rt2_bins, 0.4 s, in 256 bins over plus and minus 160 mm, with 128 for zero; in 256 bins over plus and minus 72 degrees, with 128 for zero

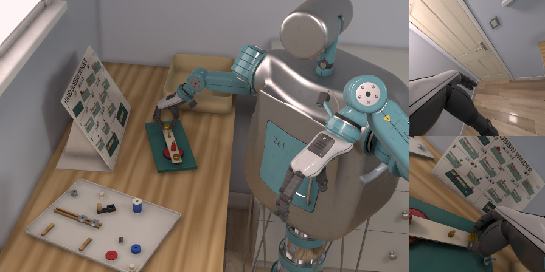R 42 -641 52, 0 0 -100, 62 -78 0, 17, tips 14 31 124, 24 62 126, 6 63 125. L 426 267 504, 0 0 -100, -100 0 0, 96, tips 15 12 123, 21 -106 124, 4 -106 125. Base. Camera 1133 766 1188, -56 -62 -55, -76 65 5

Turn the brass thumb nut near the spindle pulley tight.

0 128 127 128 128 128 83 251 129 131 126 128 128 127 128 127 128 128 128 128 128 128 128 0 128 128 128 128 128 128 128 128 128 128 128 128
